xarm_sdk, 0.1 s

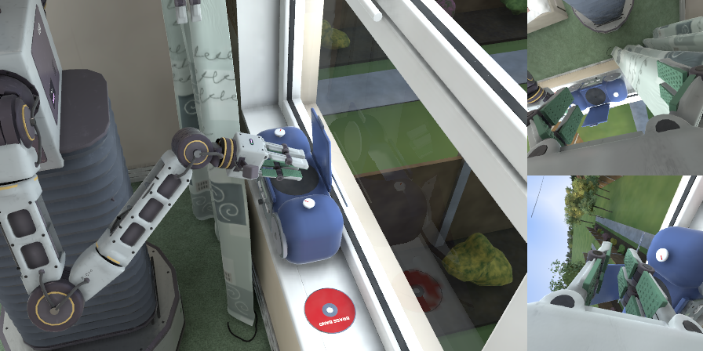R 601 -306 296, 93 -4 -38, -37 4 -93, 22. L 431 -4 530, 0 0 -100, 0 100 0, 112. Camera 339 -1112 1101, 16 69 -70, 97 -24 -1
right.set_servo_cartesian([601.1, -305.9, 295.7, -112.0, 1.2, -92.9])
right.set_gripper_position(165)
left.set_servo_cartesian([430.7, -3.9, 529.6, 180.0, -0.1, -180.0])
left.set_gripper_position(850)

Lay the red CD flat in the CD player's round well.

right.set_servo_cartesian([583.8, -353.8, 274.8, -116.9, 1.5, -94.7])
right.set_gripper_position(144)
left.set_servo_cartesian([430.4, -3.5, 529.4, 179.9, -0.1, -179.9])
